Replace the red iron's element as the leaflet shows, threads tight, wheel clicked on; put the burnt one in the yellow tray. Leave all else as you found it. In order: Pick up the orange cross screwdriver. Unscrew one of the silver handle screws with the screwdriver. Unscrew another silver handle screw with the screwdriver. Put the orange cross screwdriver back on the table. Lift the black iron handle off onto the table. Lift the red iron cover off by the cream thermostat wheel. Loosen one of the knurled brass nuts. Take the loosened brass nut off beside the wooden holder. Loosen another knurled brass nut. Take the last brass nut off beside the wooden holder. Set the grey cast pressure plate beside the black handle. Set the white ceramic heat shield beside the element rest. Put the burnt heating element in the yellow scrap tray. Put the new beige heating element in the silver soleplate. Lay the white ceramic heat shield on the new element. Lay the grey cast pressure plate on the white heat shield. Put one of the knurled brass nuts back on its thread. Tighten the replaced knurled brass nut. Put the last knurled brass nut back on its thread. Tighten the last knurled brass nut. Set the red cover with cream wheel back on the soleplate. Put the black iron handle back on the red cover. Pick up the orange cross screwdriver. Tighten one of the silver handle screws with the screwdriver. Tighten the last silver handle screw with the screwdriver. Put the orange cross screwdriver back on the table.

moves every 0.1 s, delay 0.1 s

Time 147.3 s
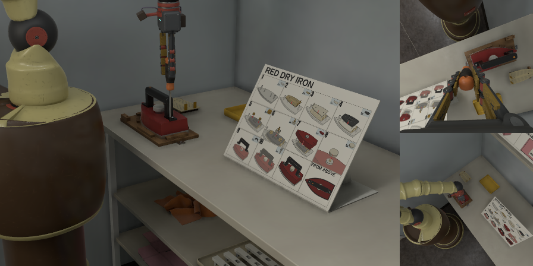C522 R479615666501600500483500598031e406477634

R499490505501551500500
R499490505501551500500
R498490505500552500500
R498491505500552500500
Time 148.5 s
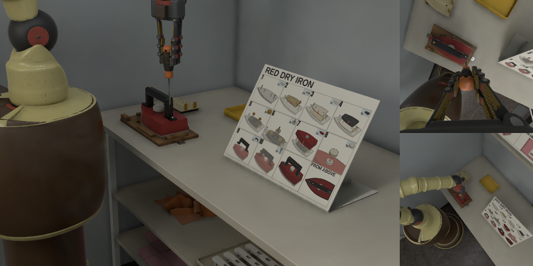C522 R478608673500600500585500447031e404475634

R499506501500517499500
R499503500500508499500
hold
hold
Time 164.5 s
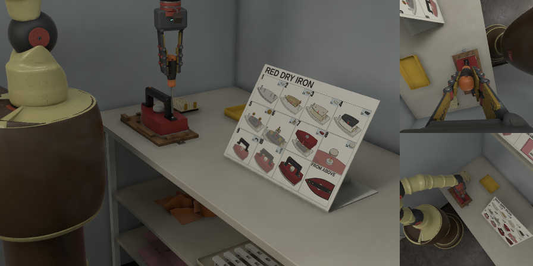C522 R479617679500600500415500447031e412478640

R498501497500441499500
R499501497500441499500
R500501497500441500500
R501501497500445500500
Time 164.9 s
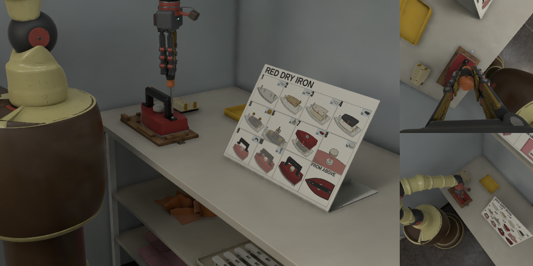C522 R479617679500600500477500403031e411478639

R500501498500465499500
R499501499500487499500
hold
hold
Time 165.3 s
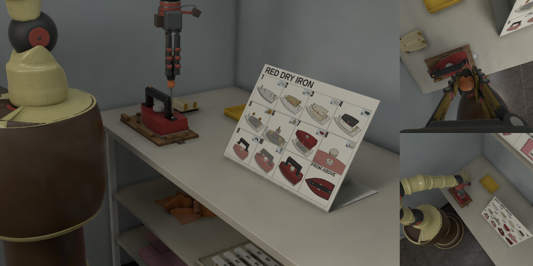C522 R479617678499600500529500404031e411478639

R500497499
R499494499501503499500
R499493500501524499500
R498495500500546500500
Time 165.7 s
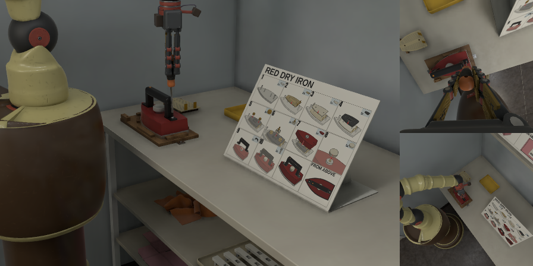C522 R479616678500600500527500404031e410478639

R498498501500556500500
R500499502500558500500
R501498501500558500500
R501498501501558500500
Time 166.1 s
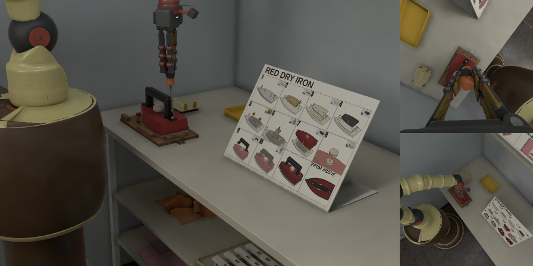C522 R479616679500600500452500412031e410478639

R501498500501558500500
R501498499500558500500
R502498499500558500500
R502499500500558500500
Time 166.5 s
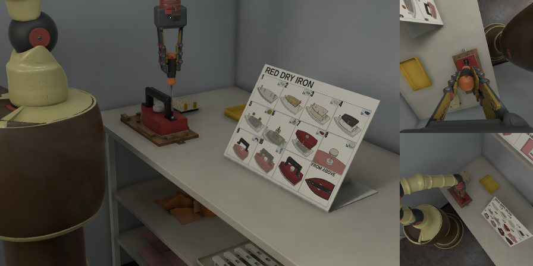C522 R480615679500600500400500492031e411478639

R502499499501558500500
R502499498501558500500
R501498497500559500500
R501498497500559500500
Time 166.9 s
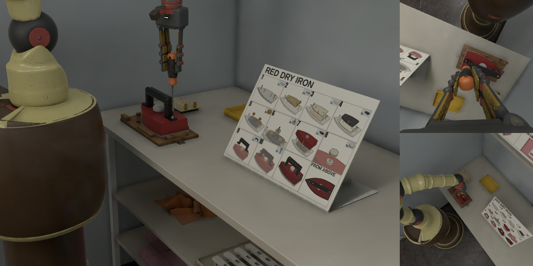C522 R481615679500600500423500564031e411478639

R500498497500558500500
R500499497501558500500
R500499497501558500500
R499498497500558500500
